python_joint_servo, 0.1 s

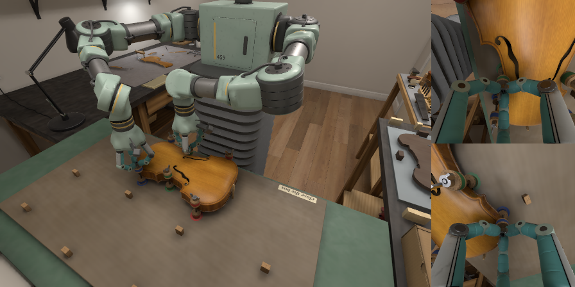R joints 92 25 -109 89 -113 85 -84, 537 -126 915, 0 1 -100, 53 -85 -1, 8, tips 0 -14 132, 10 5 132, -9 6 132. L joints 86 10 -102 109 -127 96 98, 389 -24 914, 0 0 -100, 90 44 0, 8, tips 0 13 131, 10 -7 132, -9 -4 131. Torso joints 414. Base. Camera 850 332 1392, -69 -37 -62, -47 88 0
right.servo_j([1.600, 0.444, -1.897, 1.546, -1.967, 1.485, -1.463])
right.gripper.move(0.008)
right.move_thumb(0.000, -0.014, 0.132)
right.move_index(0.010, 0.005, 0.132)
right.move_middle(-0.009, 0.006, 0.132)
left.servo_j([1.497, 0.173, -1.772, 1.907, -2.220, 1.668, 1.707])
left.gripper.move(0.008)
left.move_thumb(0.000, 0.013, 0.131)
left.move_index(0.010, -0.007, 0.132)
left.move_middle(-0.009, -0.004, 0.131)
torso.move(0.414)
base.move(0.000, 0.000, 0.000)

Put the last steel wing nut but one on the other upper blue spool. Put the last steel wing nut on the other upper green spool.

right.servo_j([1.560, 0.455, -1.832, 1.550, -2.032, 1.543, -0.851])
right.gripper.move(0.000)
right.move_thumb(0.000, 0.001, 0.121)
right.move_index(-0.008, -0.008, 0.115)
right.move_middle(0.007, -0.005, 0.118)
left.servo_j([1.569, 0.157, -1.855, 1.909, -2.128, 1.551, 1.139])
left.gripper.move(0.000)
left.move_thumb(0.000, 0.001, 0.123)
left.move_index(-0.007, 0.005, 0.116)
left.move_middle(0.006, 0.003, 0.118)
